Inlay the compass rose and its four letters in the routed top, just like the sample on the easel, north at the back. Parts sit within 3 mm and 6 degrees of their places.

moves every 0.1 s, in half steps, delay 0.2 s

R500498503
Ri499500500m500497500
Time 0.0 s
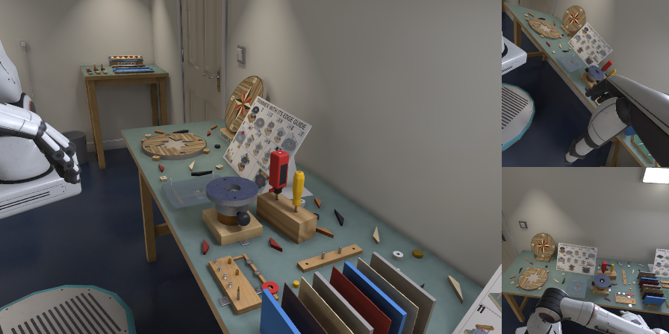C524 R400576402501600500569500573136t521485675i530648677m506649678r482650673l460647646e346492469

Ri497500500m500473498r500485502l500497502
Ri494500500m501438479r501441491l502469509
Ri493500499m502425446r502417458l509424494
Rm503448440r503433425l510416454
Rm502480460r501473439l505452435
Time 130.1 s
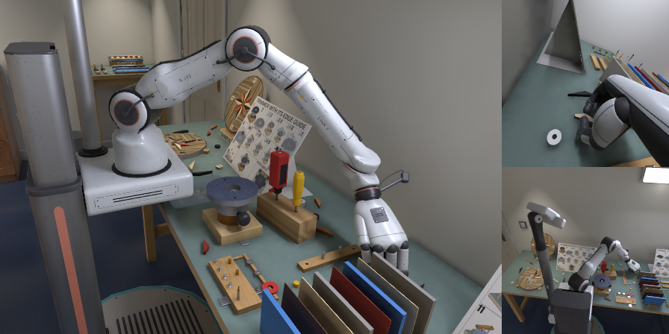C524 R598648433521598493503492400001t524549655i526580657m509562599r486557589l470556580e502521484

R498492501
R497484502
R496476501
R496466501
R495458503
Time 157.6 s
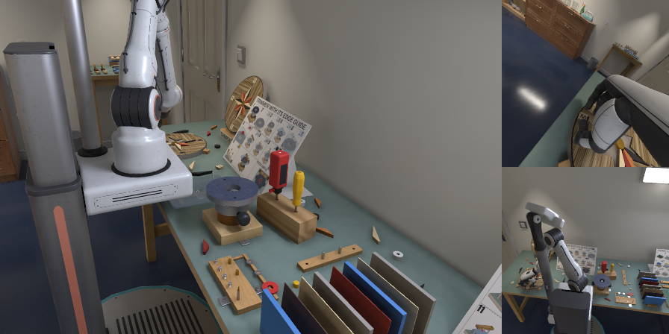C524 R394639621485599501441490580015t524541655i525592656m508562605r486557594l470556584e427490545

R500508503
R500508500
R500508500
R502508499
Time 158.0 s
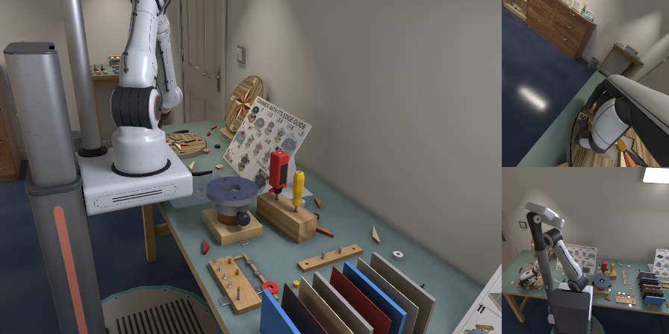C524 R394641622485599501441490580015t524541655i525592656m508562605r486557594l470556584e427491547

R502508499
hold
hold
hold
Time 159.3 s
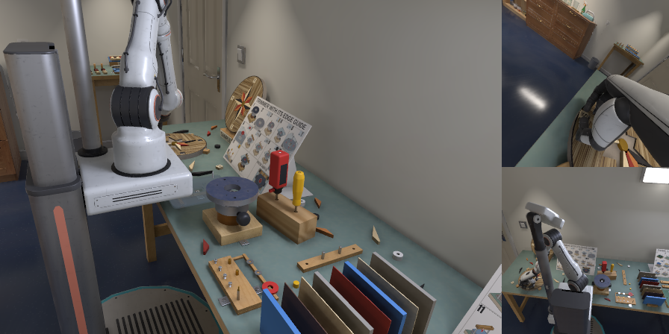C524 R394643623485599501441490580004t524547655i526585658m509561605r486557594l470556584e427493549

Rm500500495
Rt501505499i501496499m500500495r500500496l501500496
Rm500500495r500500496l501501496
hold
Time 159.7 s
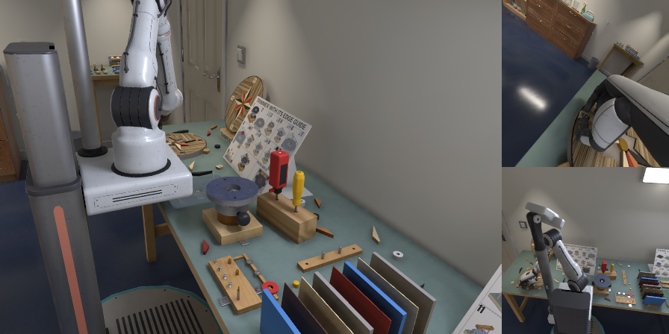C524 R394643622485599501441490580005t524546655i525584656m509561601r486557590l470556581e427493549

Rt500504498m500501496r500501496l500501497
hold
R499496498
R500488497r499502499
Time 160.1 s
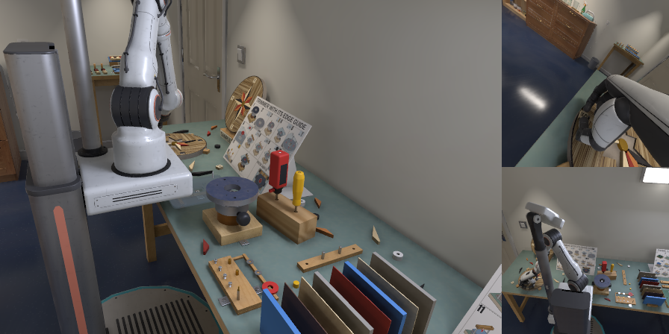C524 R394643622485599501441490580005t524547655i526584658m509562595r486558585l470557577e427493549

R502480499500502500500
R502474499498504501500
R503478500491510501500
R505490504484518501500
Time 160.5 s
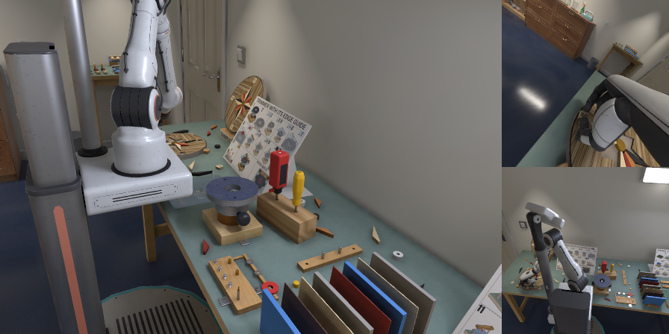C524 R394640622485599501442490581005t524547655i526584658m509563595r486559584l469557576e427491547

R506502505482520503500
R505508504485520503500
R504510502490516502500
R503512500494508502500
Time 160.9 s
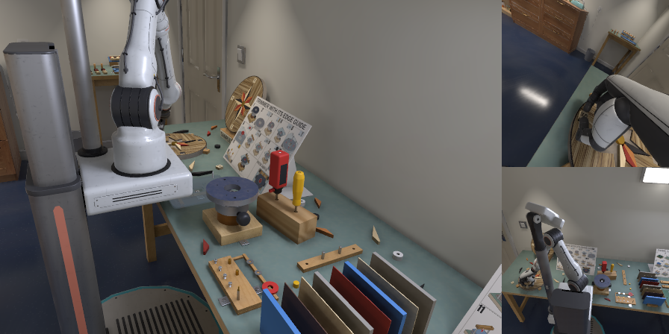C524 R395639623482598492452499588005t524547655i526584658m509563595r486559584l469557576e427490546

R502510499498504501500
R502504499500502500500
hold
hold
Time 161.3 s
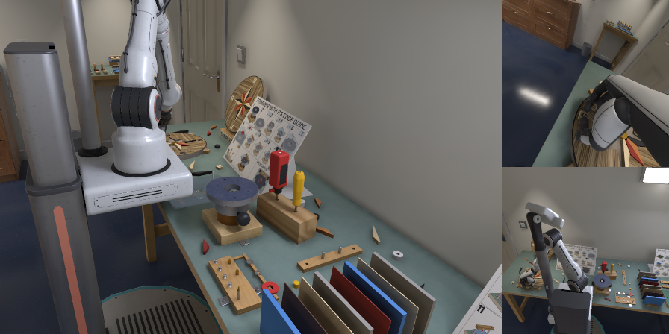C524 R395641623480597489458502591005t524547655i526584658m509563595r486559584l469557576e427492548

hold
R501502502501502502500
R501504504
R501504504501502502500
R501502504
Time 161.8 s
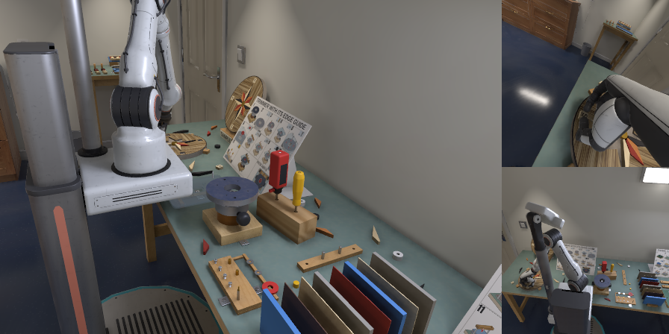C524 R395641624480597489459502591005t524547655i526584658m509563595r486559584l469557576e427492548

R502504503
R501504502
R499502498507500500500
R499502496515500497500
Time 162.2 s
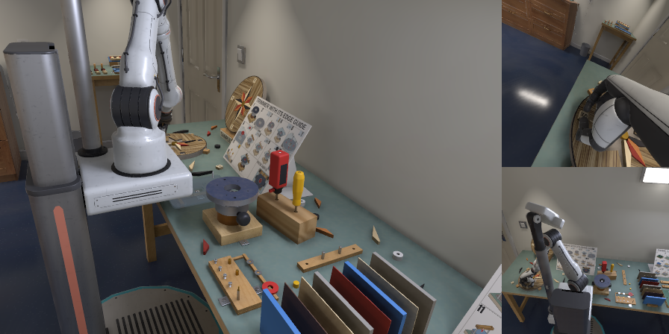C524 R395643625479597490459501591005t524547655i526584658m509563595r486559584l469557576e427493550

R500504493520500493500
R497506492520500493500
R498504494
R502500496503500498500
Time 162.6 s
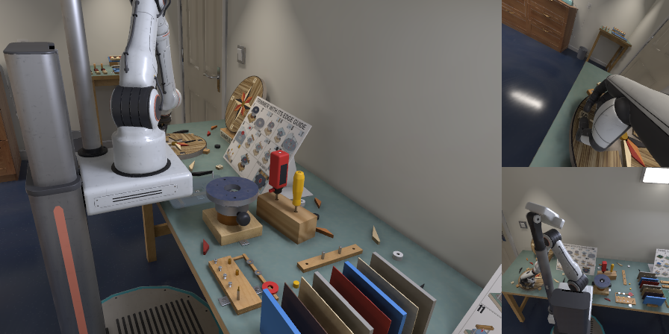C524 R395644625481598499459494591005t524547655i526584658m509563594r486559584l469557576e426493549

hold
hold
Rt501503499
Rt500501500i500499500
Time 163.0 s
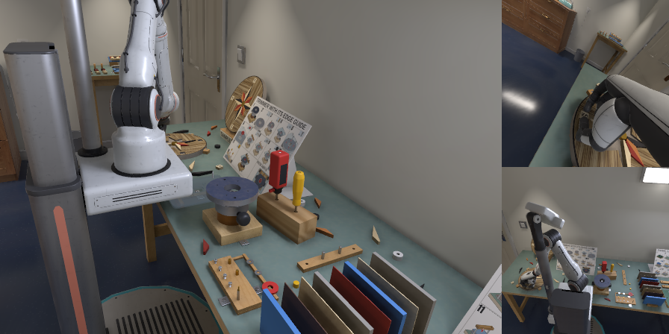C524 R395644625483599503459490591005t524547655i526584658m509563594r486559584l469557576e425493549

Rt500499500i500501500
Rt500498500i500502500
Rt500497500i500503500
Rt500494500i499507499m500499505r500500503l500499502
Ri499507499m500499507r500498506l500499506
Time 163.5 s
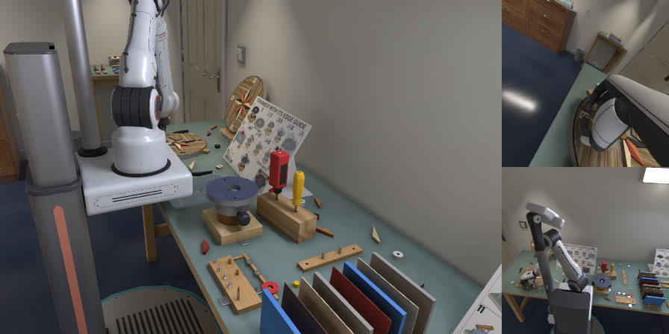C524 R395644625483599503459490591007t524546655i526585658m509563594r486559584l469557576e425493549

Rt500497500m500500508r500498506l501499506
R500494500m500500505r500498504l501499504
R502486499m500500503r500500503l501500502
R511476495498502501500m500500502r500500503l500500502
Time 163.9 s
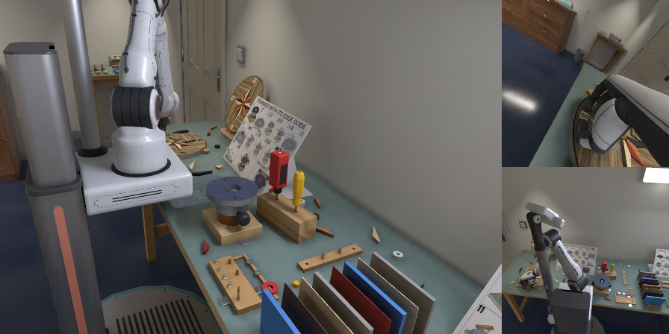C524 R395644625483599503459490591015t524541655i525593657m509562603r486557590l469556582e425493549

R525470487498506504500
R544466479496508505500
R560464470495512506500l501500500
R575458464491514509500
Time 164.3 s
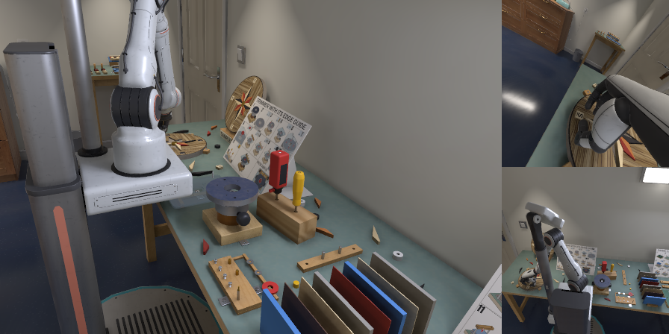C524 R399639623482598503462490592016t524540655i525593657m509562605r486557594l469556585e427490545

R588450458491518511500
R599446453491520511500
R605444448490520510500
R604446447491520509500
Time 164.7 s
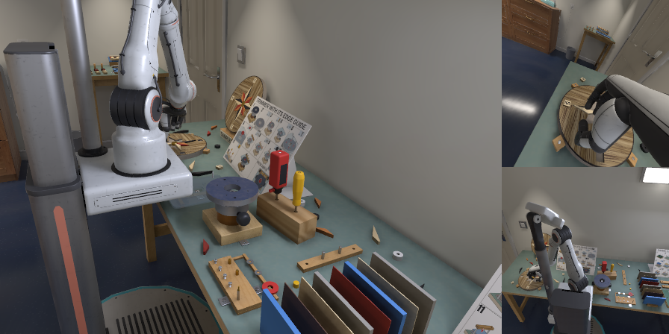C524 R415629615475597501474492596016t524541655i525593657m509562605r486557594l470556585e433484533

R604446447491522509500
R606446445493522507500
R606448443493522507500
R602450440495524506500
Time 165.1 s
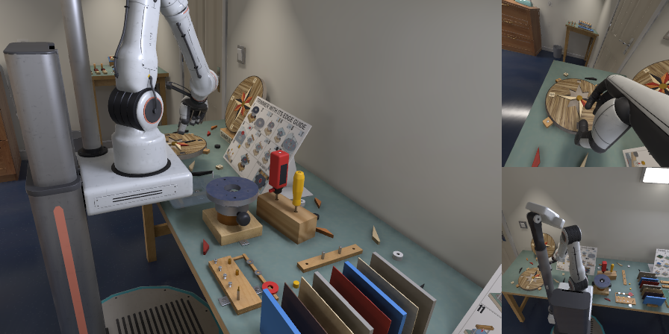C524 R438617604468595502490495599016t524541655i525593657m509562605r486557594l470556585e436479517

R603452438495526503500
R601454432496526501500
R600456430494528499500
R598458427494530499500
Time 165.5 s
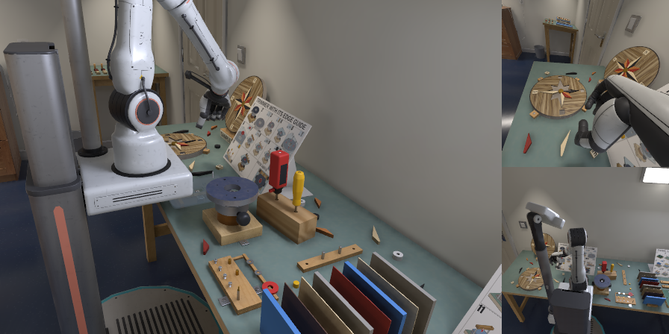C524 R460606592464593507510496599016t524541655i525593657m509562605r486557594l470556585e433477504

R595460423495530496500
R595464419494530495500
R592468416494530495500
R593472413495532493500
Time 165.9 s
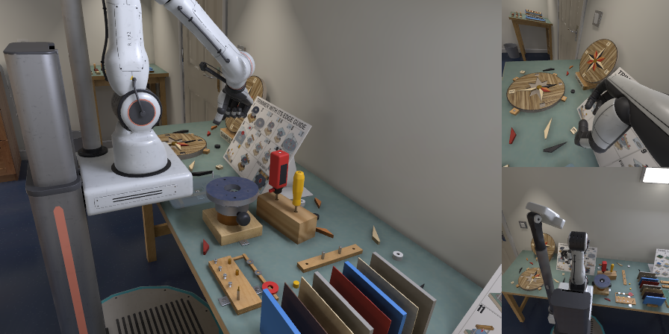C524 R481597576467594513532498595016t524541655i525593657m509562605r486557594l470556585e425476497

R590474415495532493500
R590476412494532495500
R590478412495534496500
R592480411497534495500
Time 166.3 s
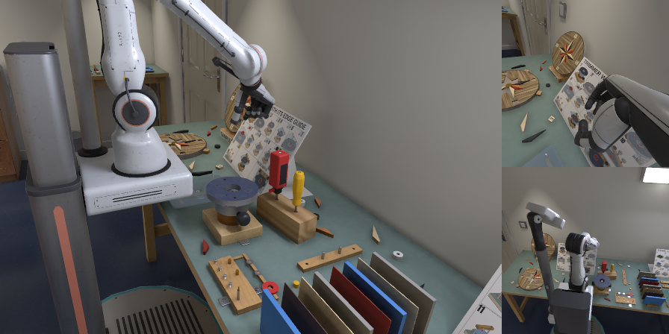C524 R501591558474595519554498584016t524541655i525593657m509562605r486557594l470556585e420477496

R592482411495536493500
R589486411497536495500
R588490414497536495500
R583498420497536495500
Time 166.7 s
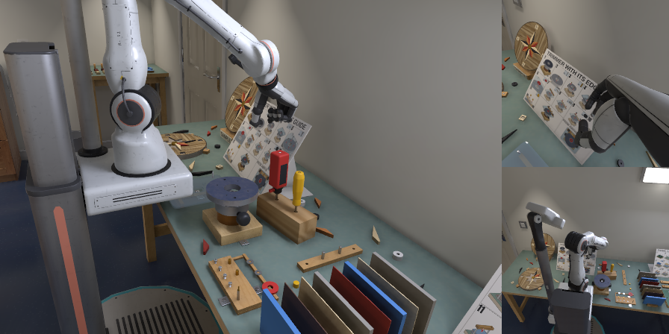C524 R521587539482596524574497567016t524541655i525593657m509562605r486557594l470556585e421477498

R577506429497534495500
R573514434497530495500
R575524436497528495500
R576538434497530495500
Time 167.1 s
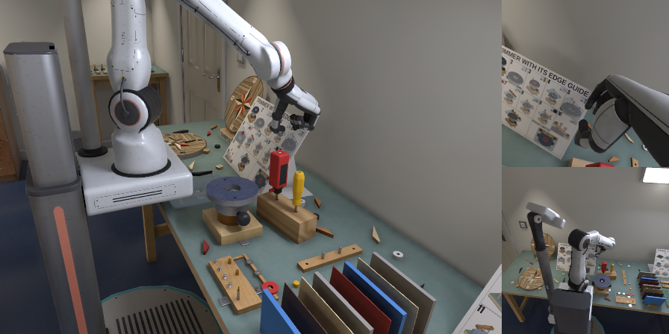C524 R538587523490596527589496546016t524541655i525593657m509562605r486557594l470556585e428476498

R578552433497530495500
R579564432495528493500
R579572435495526493500
R579576435495526493500
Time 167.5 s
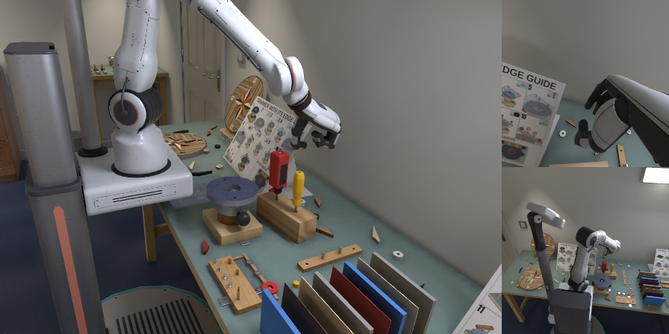C524 R555597509497596527596495527016t524541655i525593657m509562605r486557594l470556585e442478495

R578576433495526493500
R576576434495524493500
R575578436497524495500
R572578440497522495500
